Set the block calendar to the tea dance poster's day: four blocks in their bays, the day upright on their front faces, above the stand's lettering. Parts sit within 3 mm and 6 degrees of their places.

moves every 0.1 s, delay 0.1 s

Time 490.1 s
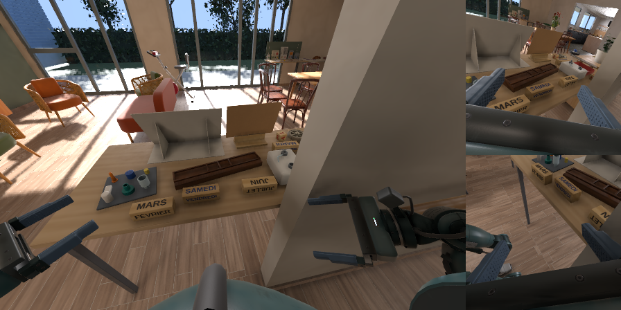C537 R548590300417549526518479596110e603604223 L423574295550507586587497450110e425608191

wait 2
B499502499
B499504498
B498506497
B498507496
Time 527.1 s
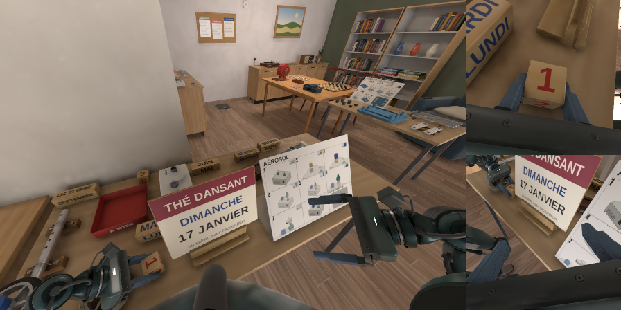C537 R548590300417549526518479596110e603604223 L444642292562564545559500419047e418606193

R496498500503497500500 L500494500500500500490
R492495500506493501500 L500486500
R484490500511488502500 L500474499
R478487501515483502500 L500462499500502499500e491497502
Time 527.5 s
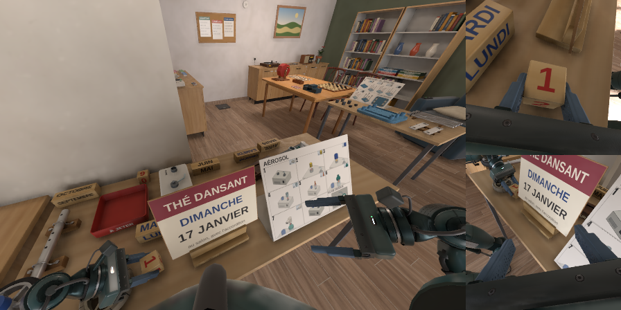C537 R544588300414546522508471595081e603605227 L444636292562564545559500419047e416605193

R474484501517480502500 L501453496502506497500
R472483501517479502500 L502447494503510494500
R470482500517480502500 L504444491504513492500
R468481500518480502500 L506443490506516491500
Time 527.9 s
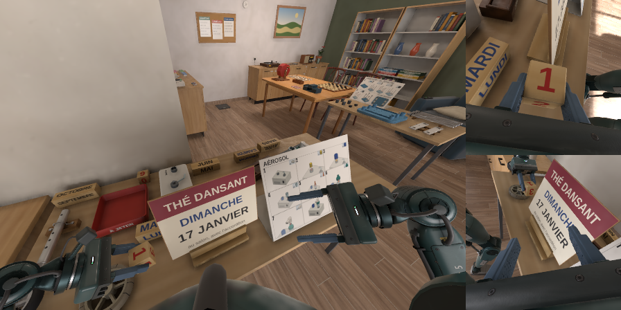C537 R530580300408539503479445581073e603607242 L445611289573556538545500411047e408603196

R467480500518479503500 L509443491506518491500
R466479500517479503500 L511444493506518490500e482499530
R465478501517480502500e480498554 L515445495506518490500
R464478500518480502500 L520446497506518490500
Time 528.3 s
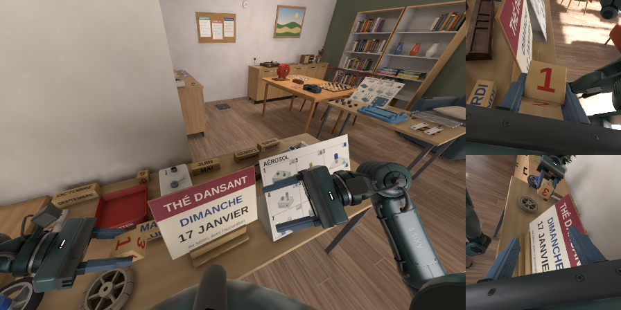C537 R517572300408537486462428558073e597606264 L449590286587544523524504403047e399601208

R462478500518479503500 L524449501506518490500
R461478501517479503500 L528452504506518490500
R460477501517480502500 L533459508506517490500
R459477501517480502500 L535466510505515490500
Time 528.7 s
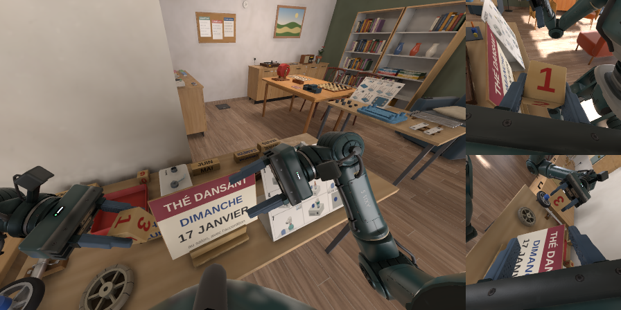C537 R500562299414540468452415523073e583600287 L461570288595531501497512401047e393599231

R459479500516482502500e456480539 L529477510504512492500
R462483499514484503500 L520486508503507495500
R471491497509490502500 L510494504502503498500
R481497496505495501500 L504498502
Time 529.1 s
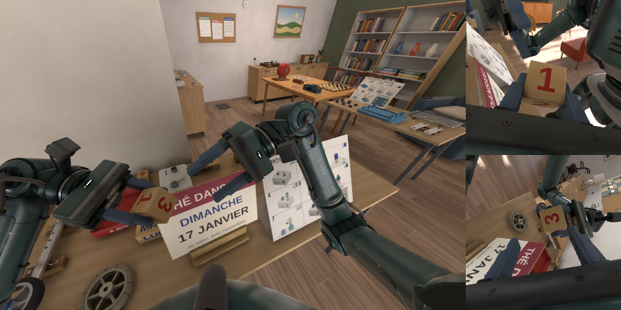C537 R485556298422545457453412494073e566592300 L471563291597524490486517403047e397599245

R491500498502498501500
hold
hold
hold
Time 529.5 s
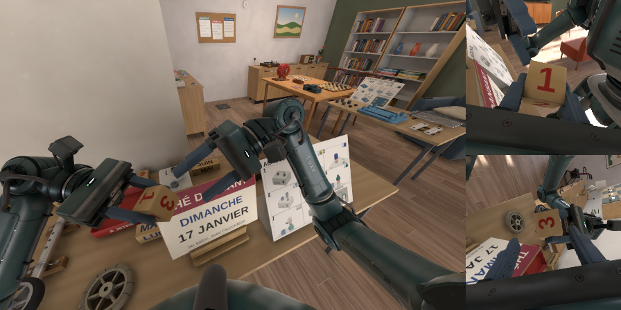C537 R482556298422545456454412492073e564592301 L471563291597524490486517403047e397599245

hold
R494501498
R487503496
R479506493
R474509491
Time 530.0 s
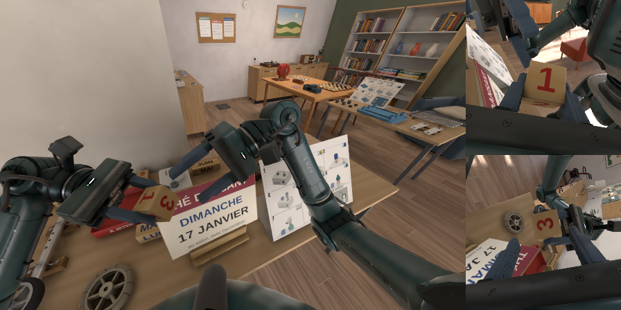C537 R478557296422545456454412492073e561592300 L471563291597524490486517403047e397599245

R474510490
R478510490
R485508492
R491506494e492505496
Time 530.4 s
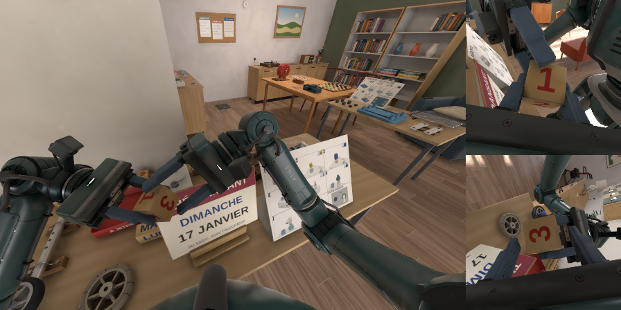C537 R468561292422545456454412492073e556594299 L471563291597524490486517403047e397599245

R495503497
hold
hold
R501500500501500500460
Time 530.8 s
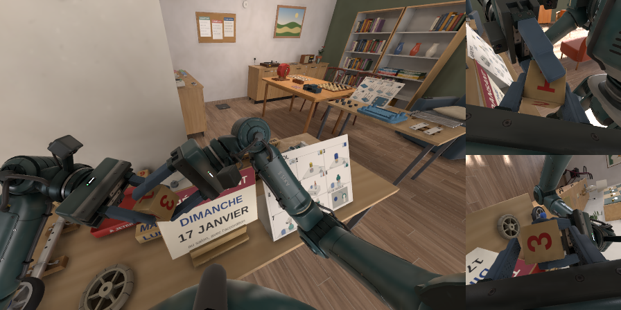C537 R466562291422545456454412492073e555595298 L471562291597524490486517403047e397599245

R501500500501500500460
R500500500500500500460
R500500501500500500460
R500500500500500500460
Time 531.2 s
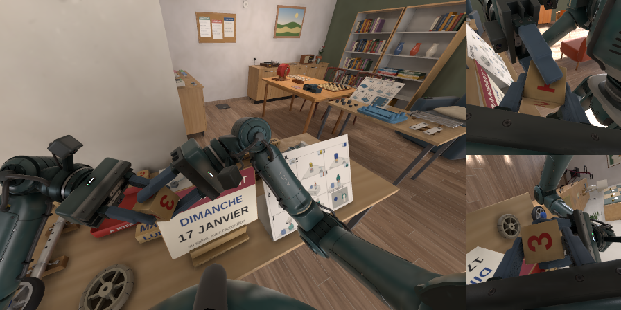C537 R467562291422545456454412491048e555595298 L471562291597524490486517403047e397599245

R500500500500500500490
R500500500500500500490
R500500500500500500490
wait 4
L500500500500500500521
hold
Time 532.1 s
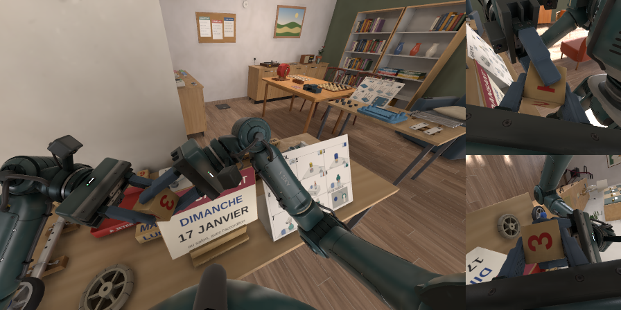C537 R467562291422545456454412491047e555595298 L471562291597524490486517403047e397599245

hold
hold
hold
hold
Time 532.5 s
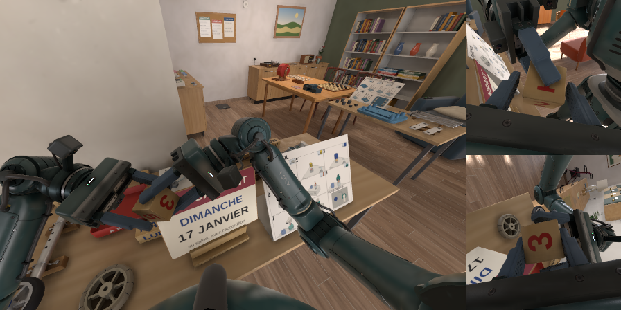C537 R467562291422545456454412491047e555595298 L471562291597524490486517403068e397599245

L497500500
L491498501
L481495504499500500500
L470491507498499500500
L467488516495496502500
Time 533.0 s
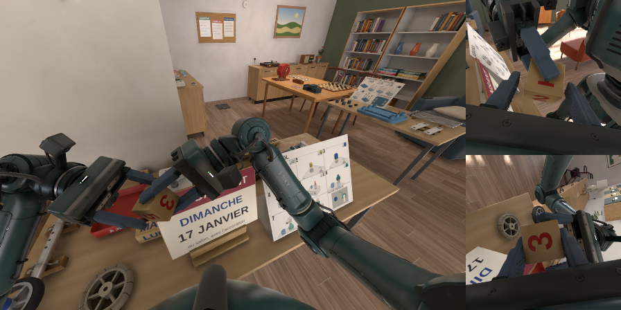C537 R467562291422545456454412491047e555595298 L465561292597524490486516402068e394597244

L470486529490492504500
L476487540485487506505e487475521
L481490547481484508500e489473524
L483495550480483509500e491473524
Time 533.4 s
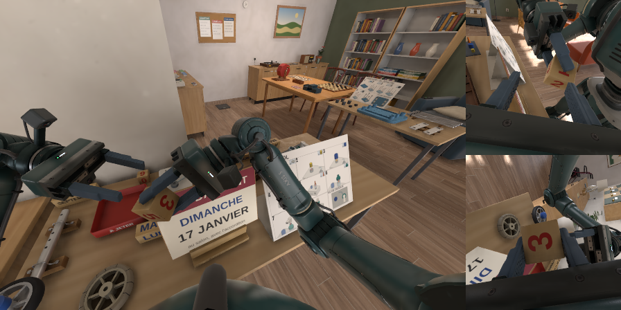C537 R467562291422545456454412491047e555595298 L452556306596529499500498400073e388587252

L482501550481481509500e493475522
L481508549481480509500
R500499500 L481513547482480510500
L480517545483479510500
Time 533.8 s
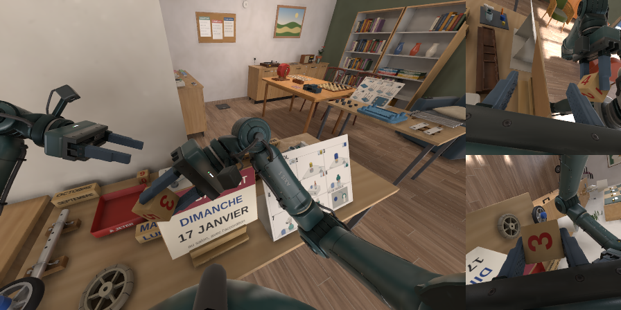C537 R467562291422545456454412491047e555595298 L444557327589544513528471408073e386576261

L479522544484478510500
L478527542485477510500
L478530540486477511500
L477533538487477511500
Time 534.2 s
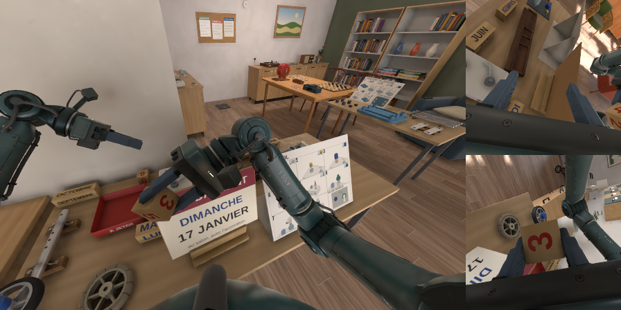C537 R467562291422545456454412491047e555595298 L433569347572563528563457435073e386571267

L475536536489476511500
L474539533491475512500
L473541530492475512500
L473541528494474512500
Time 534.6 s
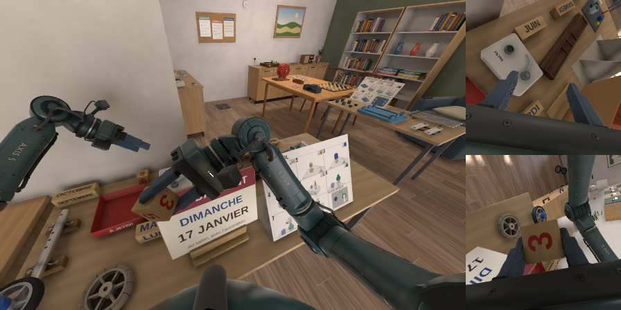C537 R467562291422545456454412491047e555595298 L423583360552577538585461464073e388569270

L472542525497474513500
L471543522499475514500e507510501
L471543518501475514500
L472543515503475514500
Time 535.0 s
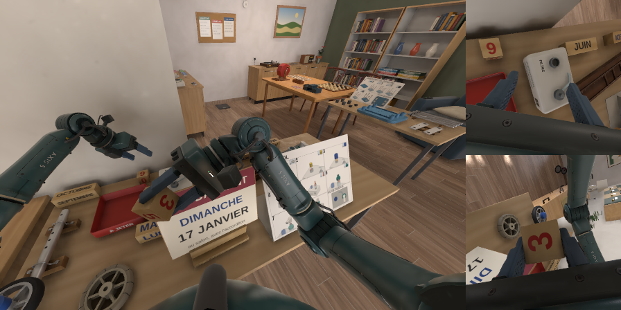C537 R467562291422545456454412491047e555595298 L409603371515586549598480505073e390573271

L471541511505476514500
L473540509507478514500
L478538508507482512500
L484533507506488509500
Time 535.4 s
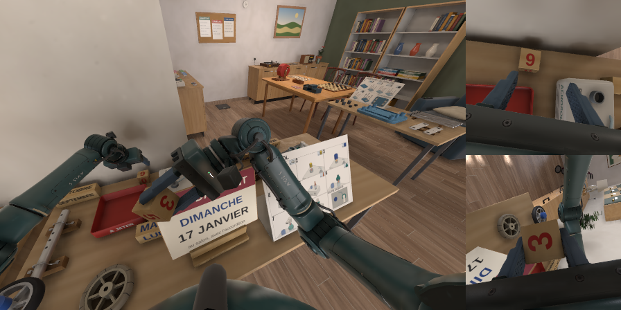C537 R467562291422545456454412491047e555595298 L397620375482581555593497536073e393579270

L490525506504493505500
L496515505
hold
L501502500500500501500
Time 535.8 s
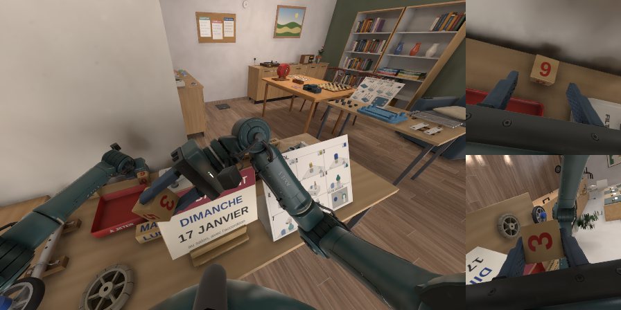C537 R467562291422545456454412491047e555595298 L394627377475579557591499541073e396581271

hold
hold
L499506503499501500500
L498513507499503500500
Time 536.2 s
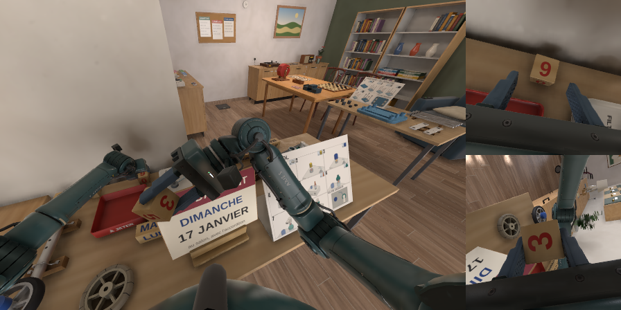C537 R467562291422545456454412491047e555595298 L394627377474578557591500541073e396581272

L496522512500504500500
L495528515500505500500
L495528516
L496523514
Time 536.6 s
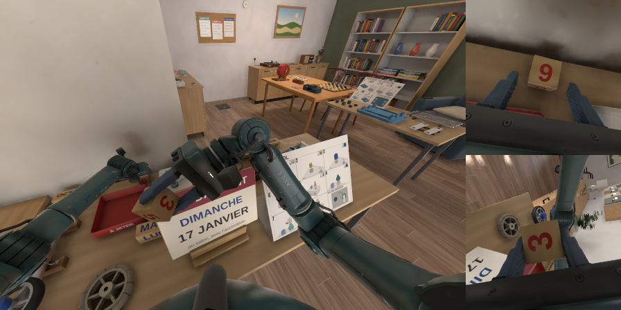C537 R467562291422545456454412491047e555595298 L392637382478579557593500536073e403582277

L497517510500501500500
L497511507
hold
hold
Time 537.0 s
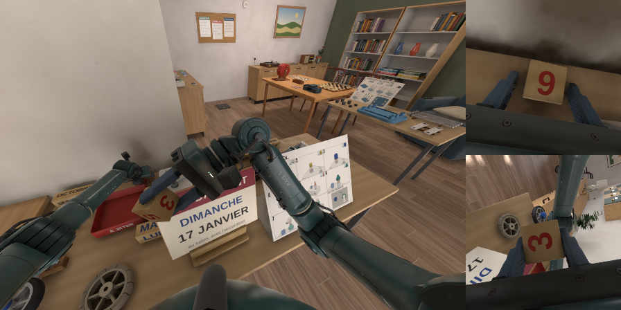C537 R467562291422545456454412491047e555595298 L391644386479579557594500535073e408581282

L500500500
hold
hold
L500500500500500500460
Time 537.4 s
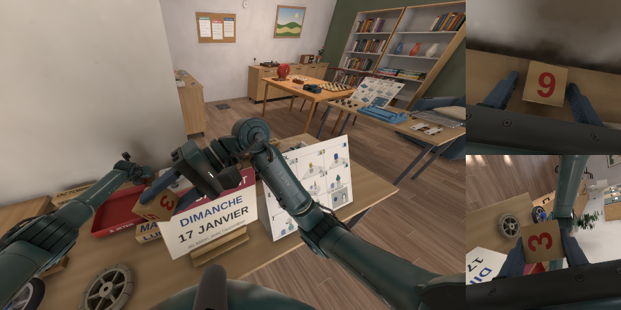C537 R467562291422545456454412491047e555595298 L391644386478579557594500535073e408581282

L500500500500500500460
L500500500500500500460
L500500500500500500460
L500500500500500500460
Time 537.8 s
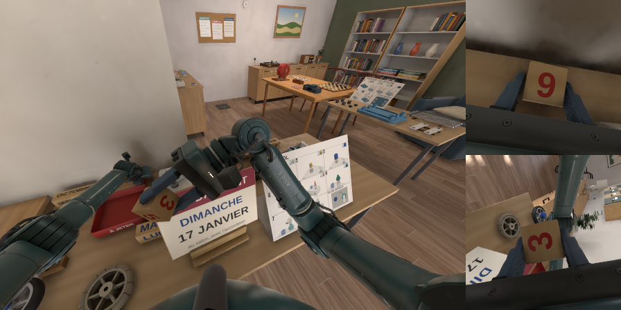C537 R467562291422545456454412491047e555595298 L391644386478579557594500535048e408581282

L500500500500500500460
R501500501499501500500 L500499500500500500490
R507501503497504501500 L500493500500500500490
R515503506494507501500 L500485500500500499490
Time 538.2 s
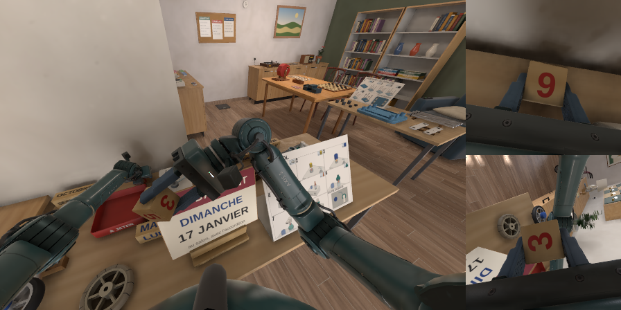C537 R468562291421544457454411494047e556596297 L391643386478579557594500535047e408581282

R527506511490513501500 L502472499500500498500
R536508515487518501500 L505461497500500496500
R541509517485521501500e538521469 L510454492501501490500
R543509518483522501500 L515451486501502485500
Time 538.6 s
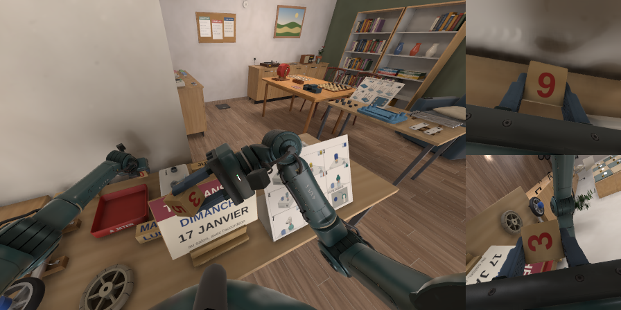C537 R482565298411536471457412521047e571603287 L393628385485580558594493534047e400578277

R543510519483522501500 L517452481501503481500
R544510519484521502500 L519452477502504479500
R544511519484522502500e531509460 L519454472503506479500
R544511519483522501500e526506461 L517456468504507481500
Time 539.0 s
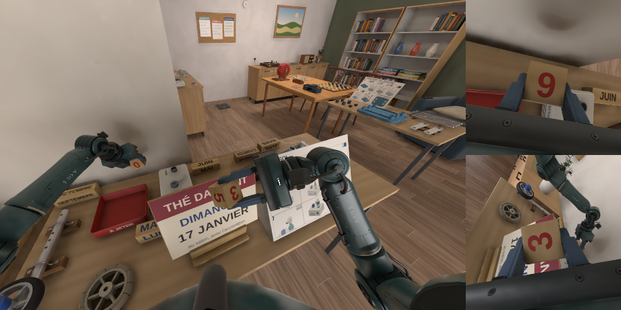C537 R501569306405530494472421555047e587608271 L401607375511579561589465529047e389576267

R545511520483522501500e523503462 L515459464505508483500
R546511520484522501500e521501464 L514462461506509485500
R546512520484522502500e518500466 L514464458507510488500
R546512519484522502500e514499470 L513467456507511491500
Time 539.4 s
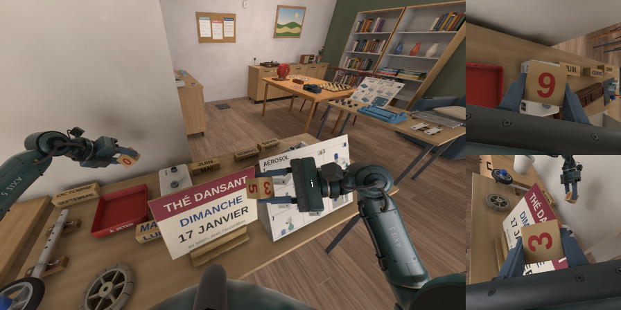C537 R520574315406530517495437578047e597609256 L407590358534568565582445514047e380574251

R546512519483522501500e511498473 L513470453507511495500
R543511518484521501500 L514472453507511498500e483483456
R533509514488516501500 L515474454507510501500e485478457
R522507509492510501500 L516477456506509503500e487472459
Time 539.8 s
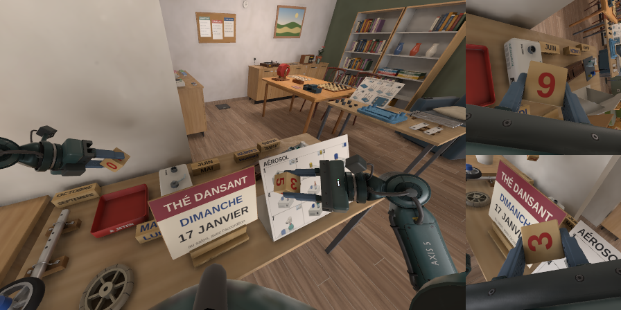C537 R538578323414534537520456588047e601608247 L413578338546560565581442496047e373567232

R511504505496505500500 L517479458505509504500e491474463
L518481461504509505500e499495474
R500500501 L518482460504508507500e505514481
L517483461504507507500
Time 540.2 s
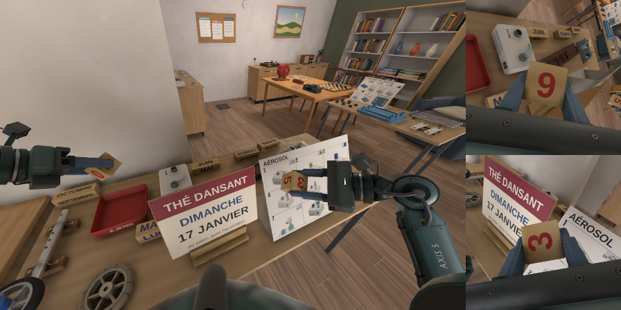C537 R541579324415536539524459588047e602607246 L421569320549560563585450482047e372563220

L513486469503505506500
L509490479501503505500
L504495490
hold
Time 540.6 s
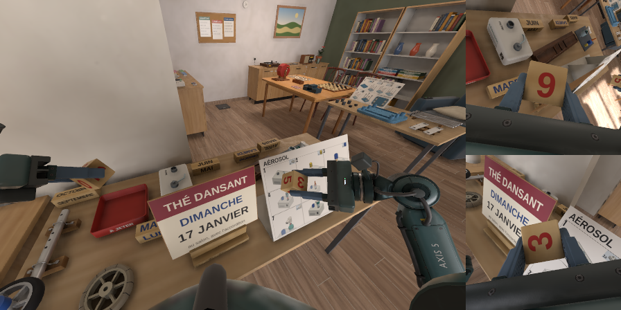C537 R541579324415536539524459588047e601607246 L425565311548562562587457477047e373568217

L500500500
hold
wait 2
B499498501
B498497503
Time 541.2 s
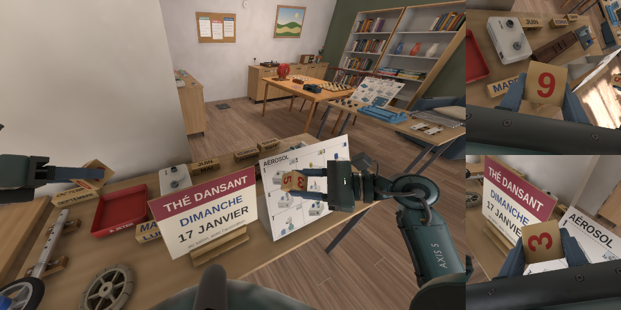C537 R541579324415536539524459588047e602607246 L426565310548562562587456477047e374568217

B497496504
B496494504
B495493505
B495492507
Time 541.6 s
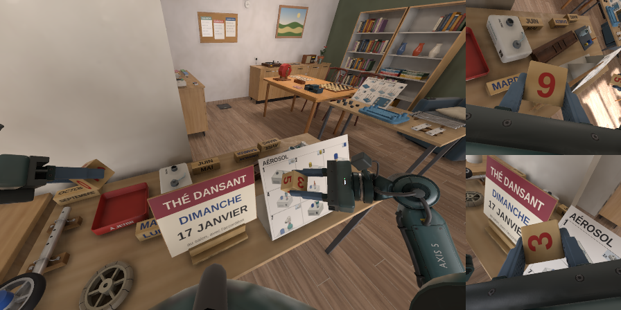C537 R541579324415536539524459588047e602607246 L425565311548562562587456477047e373568217

B494491508
B493489508
B492488509
B491487510
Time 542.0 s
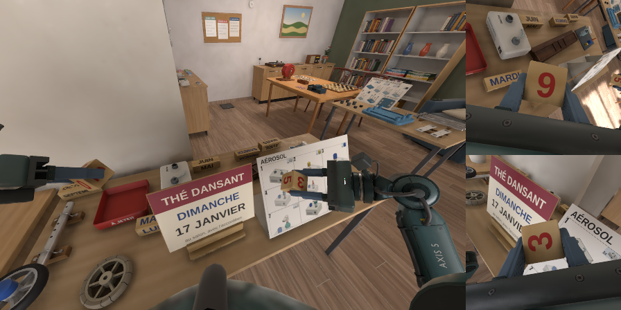C537 R541579324415536539524459588047e602607246 L425565311548562562587456477047e373568217

B491486511
B490485512
B489483513
B488482514
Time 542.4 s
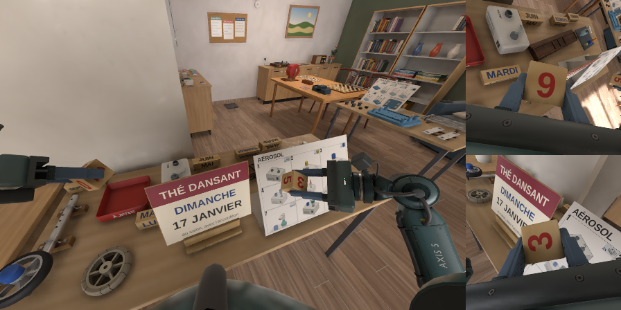C537 R541579324415536539524459588047e602607246 L425565311548562562587456477047e374568217

B488481515
B487480516
B486479517
B485478518
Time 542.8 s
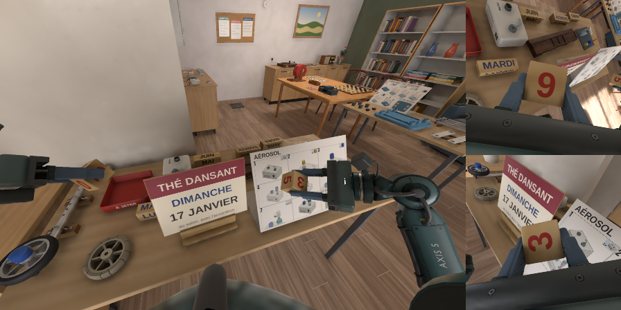C537 R541579324415536539524459588047e602607246 L425565311548562562587456477047e373568217

B485476519
B484475519
B483474520
B483474521
